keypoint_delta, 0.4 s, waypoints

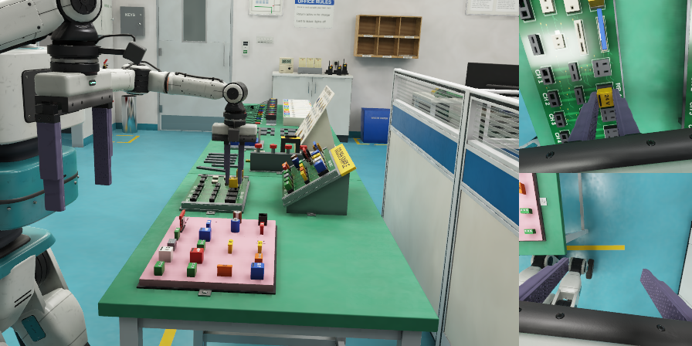R -250 219 773, 0 100 0, -19 0 -98, 128. L -65 416 1618, 0 100 0, 100 0 -4, 25. Base. Camera 1280, 1 24 97, 100 -3 0

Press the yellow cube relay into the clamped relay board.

R500500500 L500527500476501501525501499 B500500500
